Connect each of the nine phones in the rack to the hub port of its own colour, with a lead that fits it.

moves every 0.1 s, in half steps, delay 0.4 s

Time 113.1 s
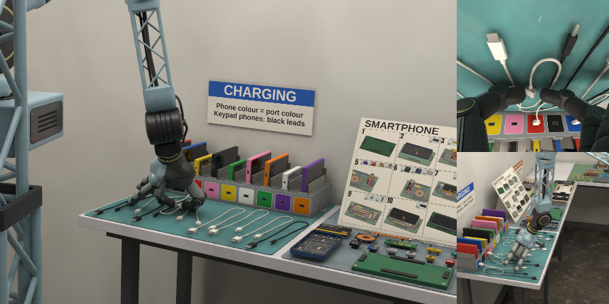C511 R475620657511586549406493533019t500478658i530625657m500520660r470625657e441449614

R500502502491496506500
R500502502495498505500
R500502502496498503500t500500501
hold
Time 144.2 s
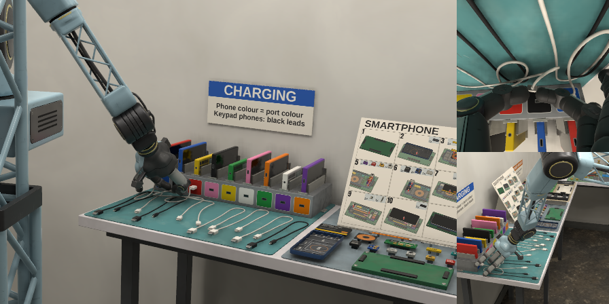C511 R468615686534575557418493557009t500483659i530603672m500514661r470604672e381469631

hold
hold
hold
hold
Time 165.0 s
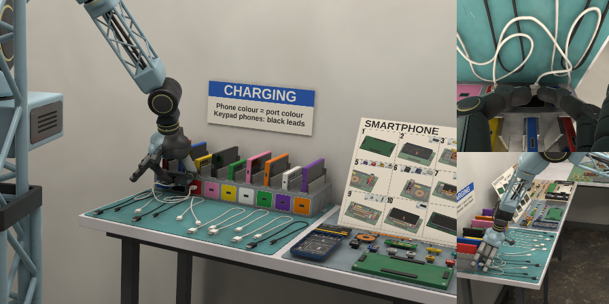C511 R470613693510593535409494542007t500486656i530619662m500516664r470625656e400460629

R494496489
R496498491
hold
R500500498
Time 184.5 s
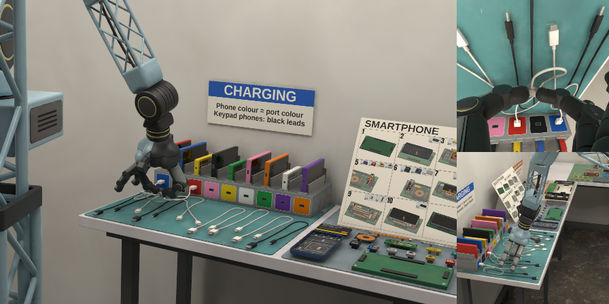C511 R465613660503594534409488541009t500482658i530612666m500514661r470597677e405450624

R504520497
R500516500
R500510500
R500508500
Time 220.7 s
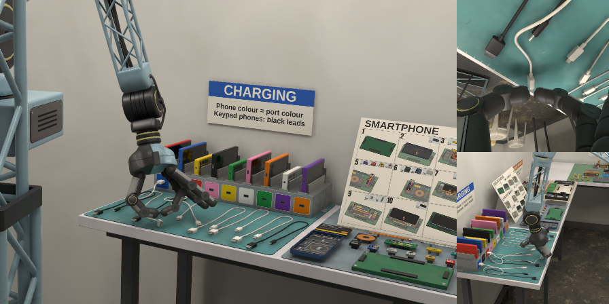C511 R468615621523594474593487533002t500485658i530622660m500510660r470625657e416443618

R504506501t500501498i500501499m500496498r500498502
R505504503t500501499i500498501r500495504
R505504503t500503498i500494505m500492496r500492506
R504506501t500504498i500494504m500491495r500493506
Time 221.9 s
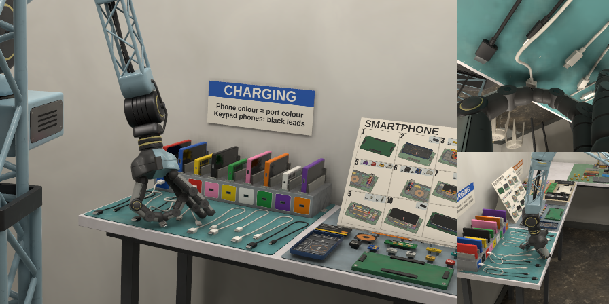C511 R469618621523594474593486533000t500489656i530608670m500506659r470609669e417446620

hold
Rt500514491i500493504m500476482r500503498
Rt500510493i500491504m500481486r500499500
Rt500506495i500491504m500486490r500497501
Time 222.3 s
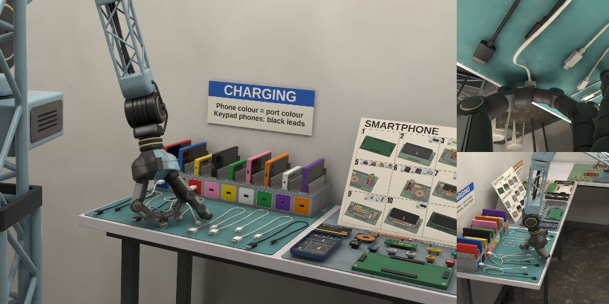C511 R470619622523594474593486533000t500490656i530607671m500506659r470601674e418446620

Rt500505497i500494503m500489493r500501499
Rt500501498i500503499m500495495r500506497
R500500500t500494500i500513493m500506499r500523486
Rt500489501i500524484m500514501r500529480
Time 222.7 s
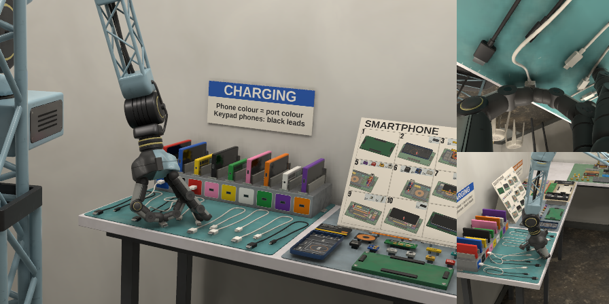C511 R470619622523594474593486533000t500489656i530597676m500506659r470596677e417446620

Rt500489503i500522485m500514502
Rt500492502i500516488
Rt500497501i500508493m500504501r500505496
hold
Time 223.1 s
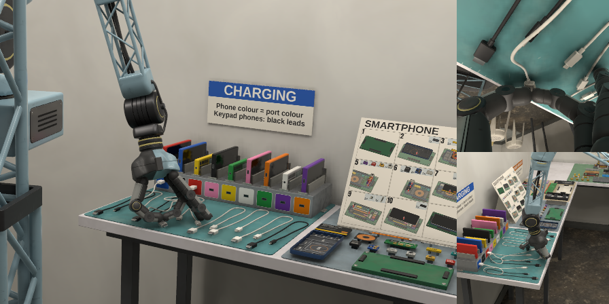C511 R470619622523594474593486533000t500486656i530604673m500509658r470607671e417446620

Ri500502498
Ri500504496
R500498500
R498498500
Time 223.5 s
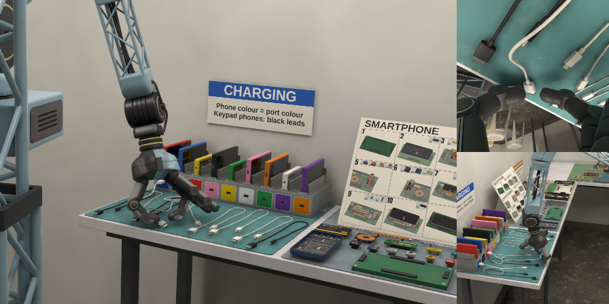C511 R470619622523594474593486533020t500477658i530622660m500520660r470624658e418446620

R496498503
R496498503
R496498503
hold
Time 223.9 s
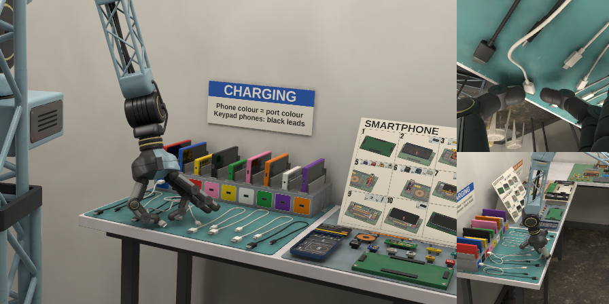C511 R470619622523594474593486533020t500477658i530622660m500521660r470625657e417446620

hold
hold
hold
R498500498509482492500t500501500i500503498m500498499
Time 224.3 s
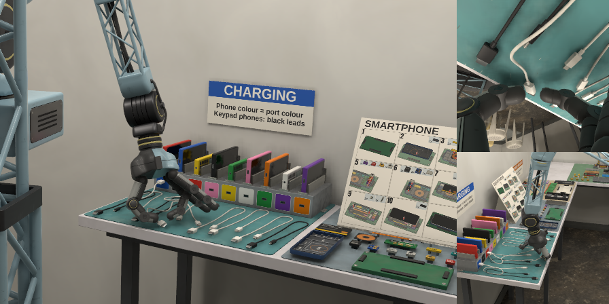C511 R469618622523594474593486533020t500477658i530622660m500521660r470625657e417446620

R495500495519466484500t500503499i500501499m500495498r500497503
R490500492521462481500t500501500i500502498m500498500r500499500
R492502493519464484500m500500501r500500499
R497506496516472486500m500502501r500502498
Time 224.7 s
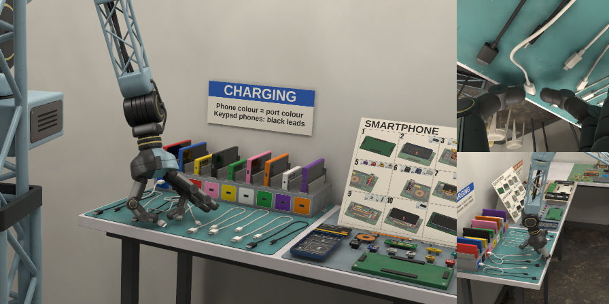C511 R469618622526594477591484537020t500477658i530622659m500520660r470625657e414446621

R497506496510480490500i500501499
R497506496505488495500
R500504500
hold
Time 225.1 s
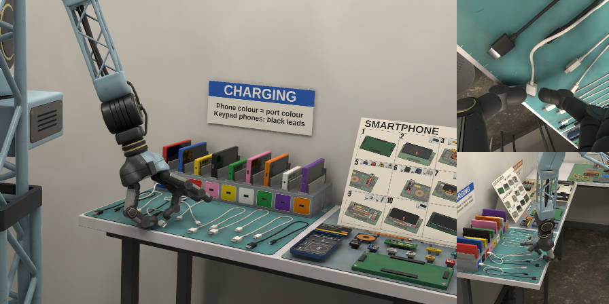C511 R468619622540592498577468555017t500479658i530624657m500518660r470624657e392451624

hold
R502504502498502500500
R502504502497504505500
R503502504497504505500
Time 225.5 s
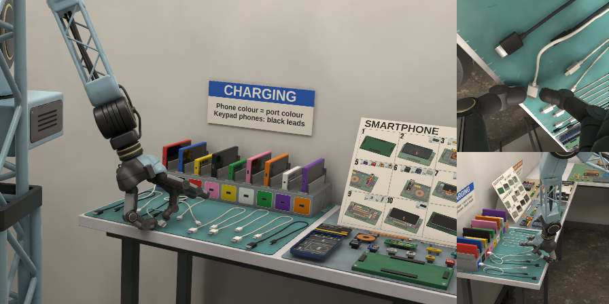C511 R468619621542591502573465558018t500479657i530625657m500519660r470625656e387454625

R505502503496502503500t500499501
hold
hold
Rt500502501m500498500
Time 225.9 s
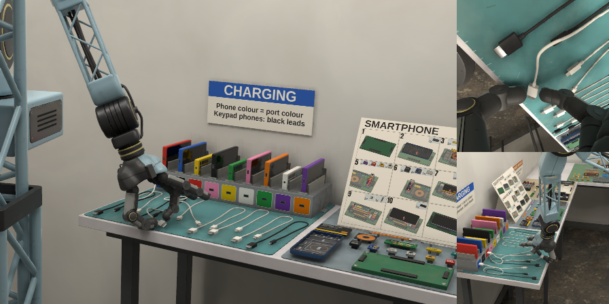C511 R468620622539592500575468558017t500479657i530625657m500519660r470625657e392452625

Rt500505500m500495500
hold
Rt500505500m500495500
Rm500495500
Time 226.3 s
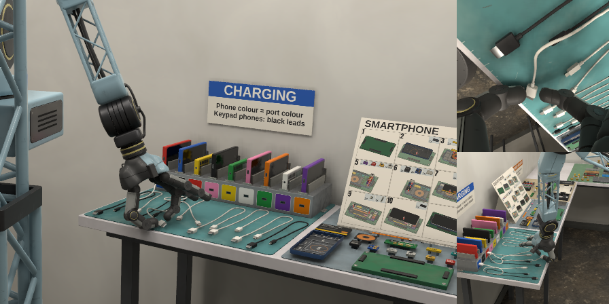C511 R468620622539592499575469558017t500479658i530625657m500519660r470625657e393451625

Rt500500499m500497498r500499501
R500500500t500502498i500495504m500493496r500495505
Rt500505496i500493506m500489493r500493506
Rt500506496i500493506r500493506
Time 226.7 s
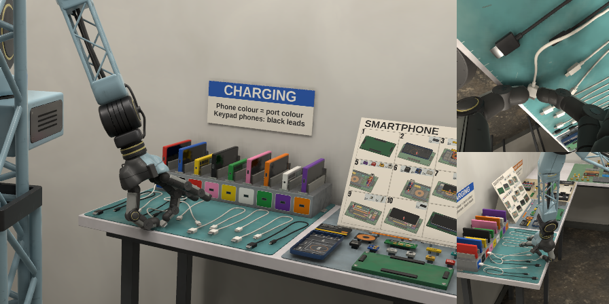C511 R468620622539592499575469558009t500483658i530625657m500515661r470625657e393451625

Rt500507496i500492506m500490495r500492506
Rt500505497i500492506m500494497r500492506
Rt500504498i500492506m500495498r500492506
Ri500492505r500492505
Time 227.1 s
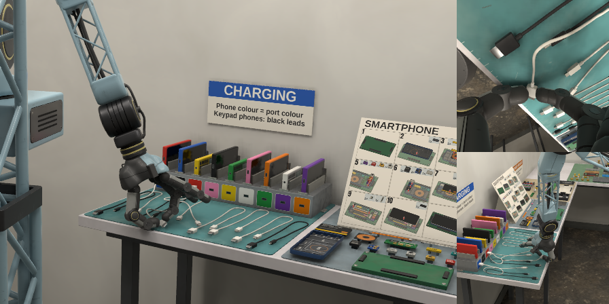C511 R468620622539592499575469558009t500482658i530620661m500514660r470620661e393451625

Ri500492505r500492505
Ri500493504
Ri500493504r500494503
hold
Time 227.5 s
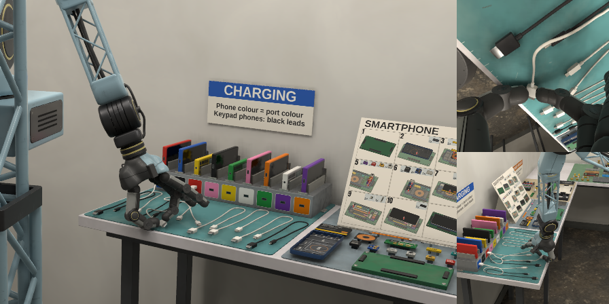C511 R468620622539592499575469558009t500482658i530610669m500514660r470610669e393451625

hold
Ri500507496r500507496
hold
Ri500507496r500507496
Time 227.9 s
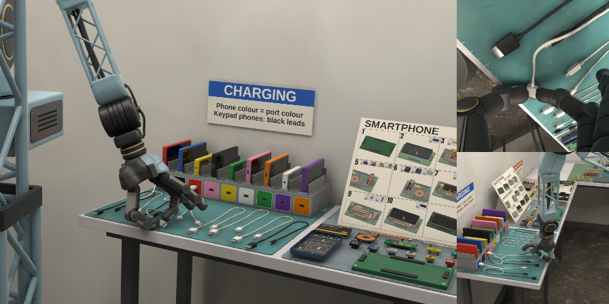C511 R468620622539592499575469558009t500482658i530602673m500514660r470603673e393451625

Ri500507495r500507495
Ri500507495r500507495
Ri500507495r500507495
Ri500507495r500507495
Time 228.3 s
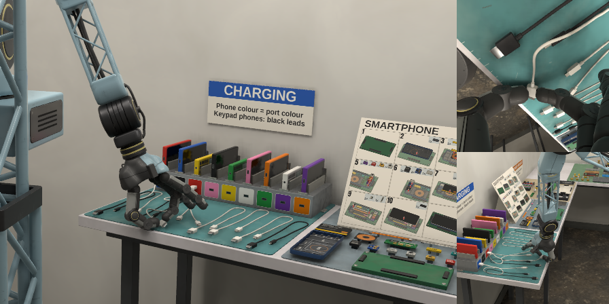C511 R468620622539592499575469558009t500482658i530607670m500514660r470608670e393451625

hold
hold
R500500502498500502500
R500500502497502505500
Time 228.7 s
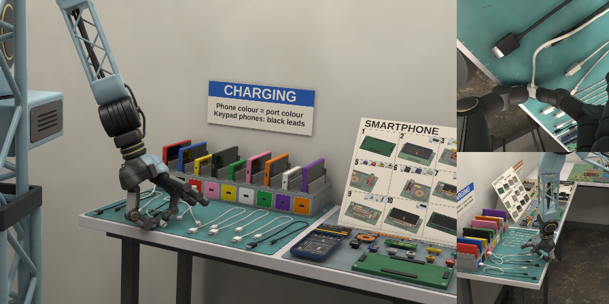C511 R468620622539592499575469558009t500482658i530615664m500514660r470616664e393451625

R502502502495502505500
R502502500491500504500
R500502502491500506500
R500502502491502506500
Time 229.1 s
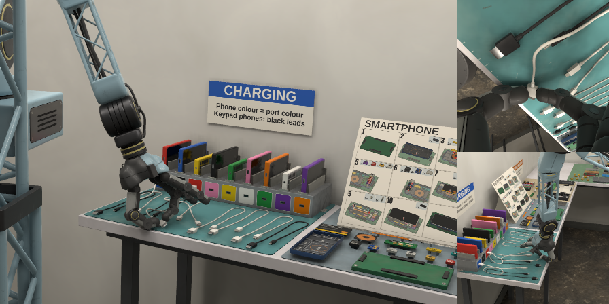C511 R468620622538593498576471558009t500482658i530618662m500514660r470618662e396450624

R502504502491502506500
R502504502493500504500
R502504502493500504500
R502504502491500504500i500507494r500507494
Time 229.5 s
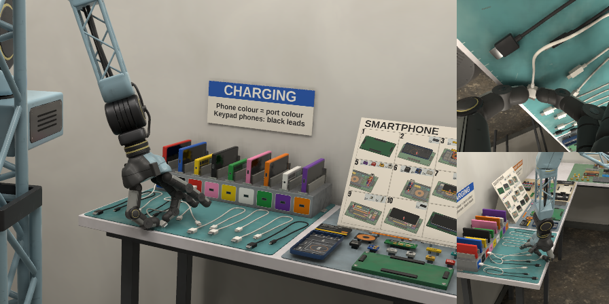C511 R468620622534594491578477559009t500482658i530618662m500514660r470618662e403448623

R502506502491502504500
R503506504493502506500
R500506502495500505500i500503497r500503497e532500495
R500506500496500503500i500502498e522502497
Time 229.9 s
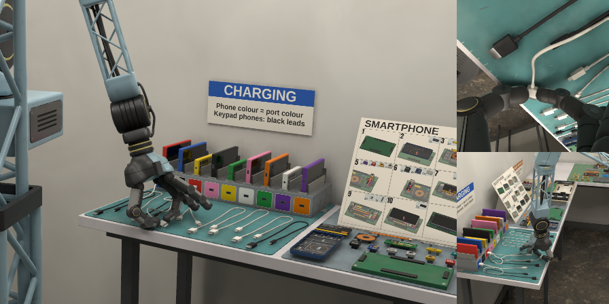C511 R469620622531594485578483560009t500482658i530619661m500515660r470620661e409447622

R500506500
hold
hold
R500506500498500500500
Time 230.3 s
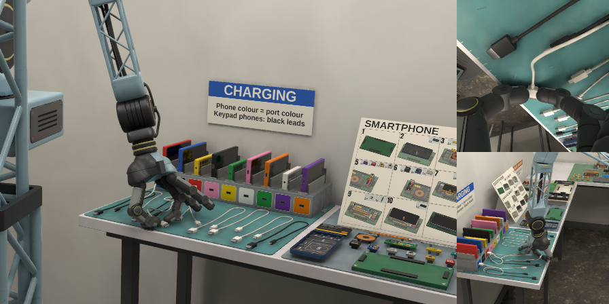C511 R469621622528594481579488560009t500483657i530625656m500515660r470626656e415447621

R500506500498500502500
R500506500498500502500
R500506500498500502500
R500508500498500502500
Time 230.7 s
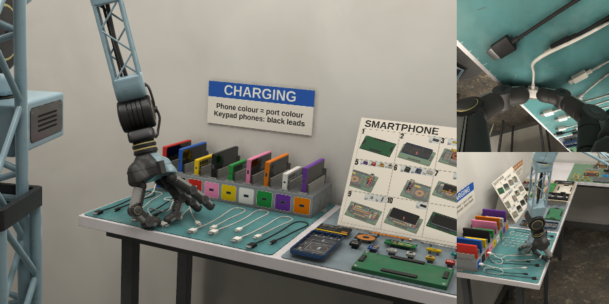C511 R469621622528594480579489560009t500483657i530626656m500515660r470626655e416447621

R500508500498500502500
hold
Ri500500501r500499501
R500506500
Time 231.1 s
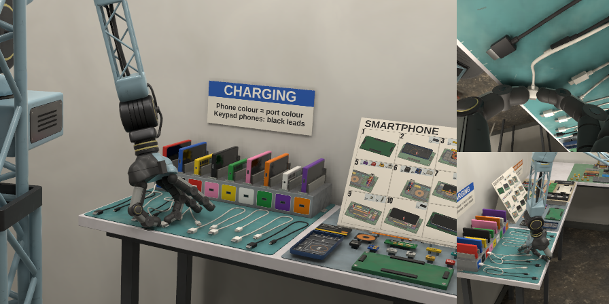C511 R469621622526594479579491560009t500483657i530626656m500515660r470626655e418447620

Ri500501500
hold
R500502500
R500498500500498500500i500502498
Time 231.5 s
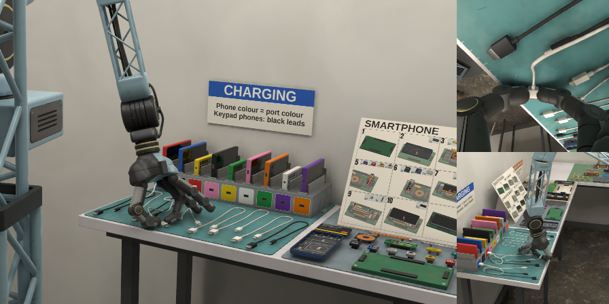C511 R469621622525594479579492560009t500483657i530626656m500516660r470626656e420447620

R500494500500496500500
R500488500500496498500
R500482500500496498500
R500480500500494500500
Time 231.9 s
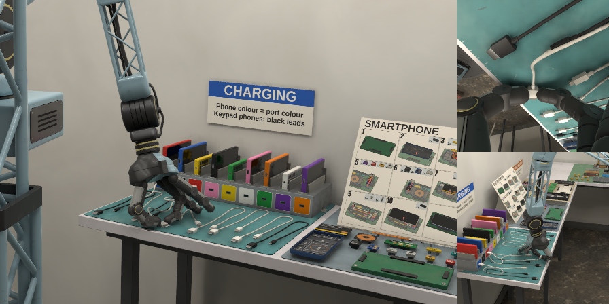C511 R469621622525594479579492561009t500483657i530625656m500515660r470625656e420446620

R500480498500494500500
R500482498500496500500
R500486502
R500492500500498500500
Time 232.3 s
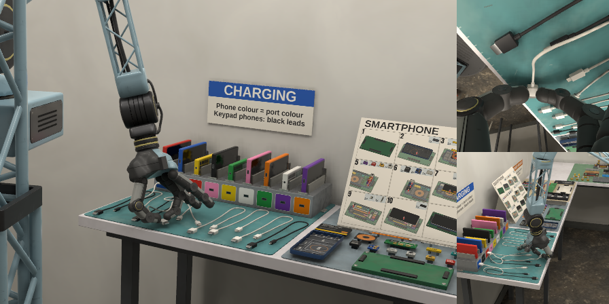C511 R469618623527594480577492563009t500482658i530628654m500514660r470625656e418444619

hold
R500500500
hold
hold
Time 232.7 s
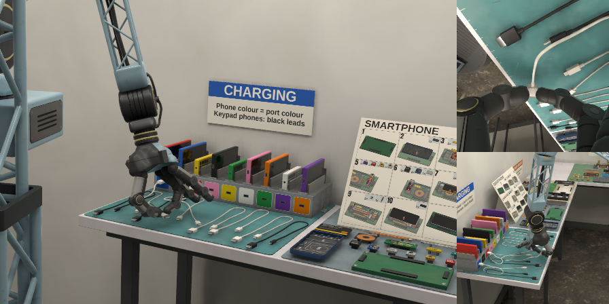C511 R469615622527594481575492565009t500482658i530628654m500514660r470625656e418441617

R498488502t500502500i500497503m500497499r500499501
R497476507500498500500t500505498i500494505m500492496r500496504
R498470519498492502500t500509495i500491508m500486492r500493506
R498470529499482504500t500510494i500492507m500484491r500493506
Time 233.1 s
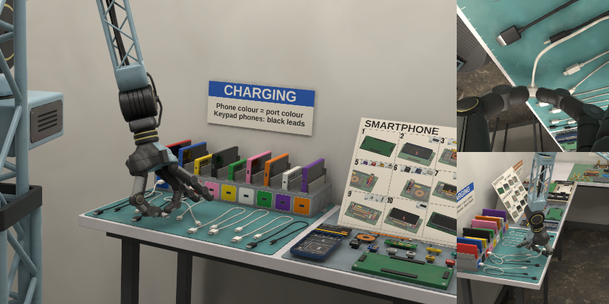C511 R469615623527594481575492566009t500482658i530628654m500514660r470625656e418441617

R498472537498470509500t500511493i500492506m500483490r500492506
R495476544499458513500t500513492i500492506m500480488r500492506
R497482546499454513500t500515490i500492506m500477485r500492506
R497488546498452511500t500517489i500492505m500474483r500492505
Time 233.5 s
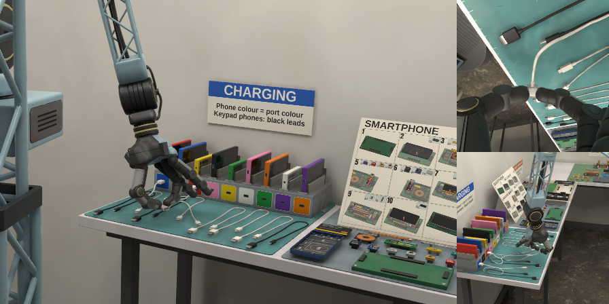C511 R468610625527594481572493569008t500483658i530621660m500514660r470620660e418437614

R495492546498450511500t500519487i500492505m500472480r500492505
R495494546498450511500t500521485i500494504m500469477r500492505
R497496544500450508500i500493504r500492505
R497498546502450508500i500495503m500470478r500492504e546504484
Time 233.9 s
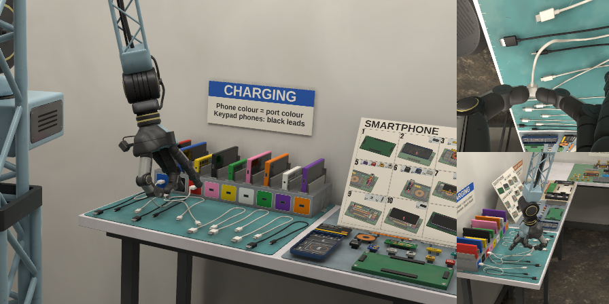C511 R467605636524596489543500590008t500483659i530610669m500514660r470610668e427432608

R495500546502450508500i500497501e548508486
R497502546501450506500i500498501r500496502e545510489
R498504547501450504500i500498501r500496501
R495506546503452504500i500497501r500497501
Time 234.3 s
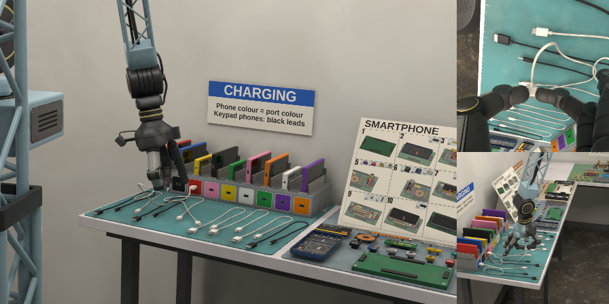C511 R466604646521598496506503600008t500482659i530602674m500514660r470600674e436432605

R498506547503452504500
R497508546502450502500
R500510547504450501500i500497501
R498512549504452501500
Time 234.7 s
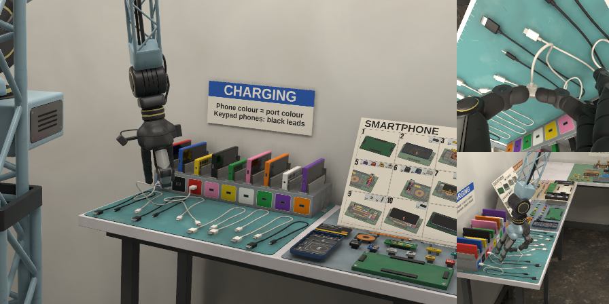C511 R466605657517598504469502595008t500482659i530599675m500514660r470595676e444434603

R500514549504452499500
R501514551505452497500
R501516553505454497500
R505518554505456497500
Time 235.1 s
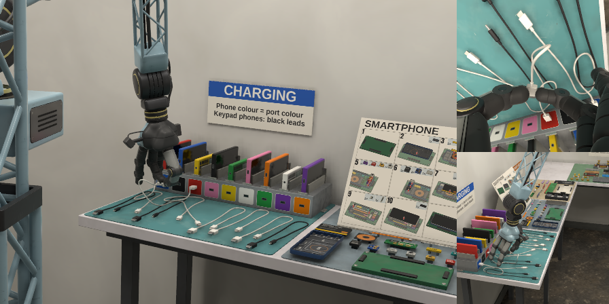C511 R465607666514598510439501580008t500482659i530596676m500514660r470594676e450438602

R509520553504466497500e541546502
R511518551504476499500e533544503
R511514543504488499500e520534506
R509508531
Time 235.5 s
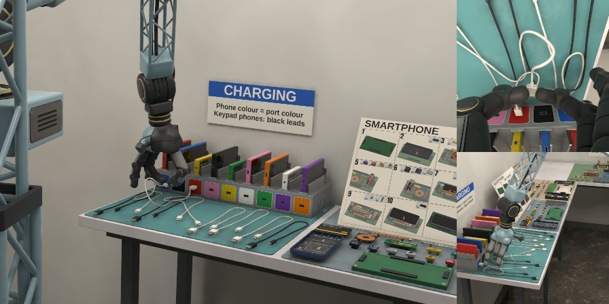C511 R465610677511598517415500553008t500482659i530595676m500514660r470594676e458445603

R506504517t500520485i500499501m500472481
Rt500517487i500496502m500476485r500496502
Rt500514490i500493503m500481489r500493503
Rt500511492i500495502m500486493r500495502
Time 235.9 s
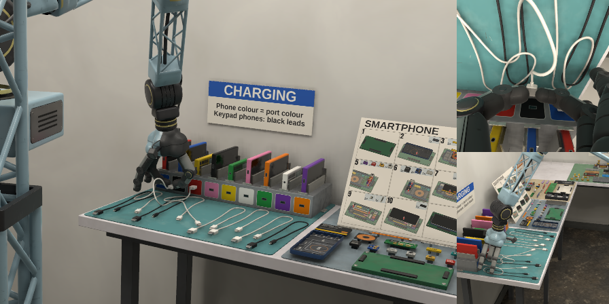C511 R468614688510597520408501540008t500482659i530595676m500514660r470594676e466456604

Ri500499500r500499500
Ri500503499r500503499
hold
Ri500508497m500485491r500508497
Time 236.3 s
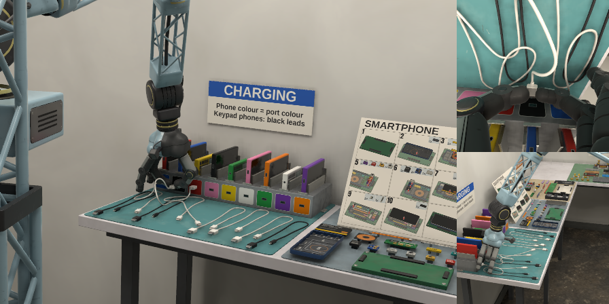C511 R468614689510597521408501540008t500483659i530590678m500514661r470589678e466456604

Ri500519490r500519490
Ri500519489r500519489
Ri500519488r500519488
Ri500518487r500517487
